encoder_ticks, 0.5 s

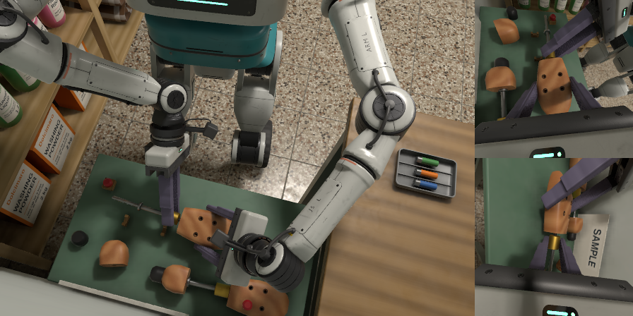R joints 111 8 -130 120 -138 68 49, 492 -28 50, 72 7 -69, 69 -15 70, 25. L joints 87 21 -101 56 -46 81 -69, 510 53 48, -35 -51 -78, -94 19 29, 73. Torso joints 304. Base. Camera 689 103 907, -37 0 -93, -10 99 4
3313,2138,572,3419,474,2821,2610,25,3041,2287,895,2680,1522,2969,1259,73,304,0,0,2048

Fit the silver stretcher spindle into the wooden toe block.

3339,2190,608,3360,653,2685,2453,0,3051,2341,897,2784,1488,2884,1262,63,304,0,0,2048
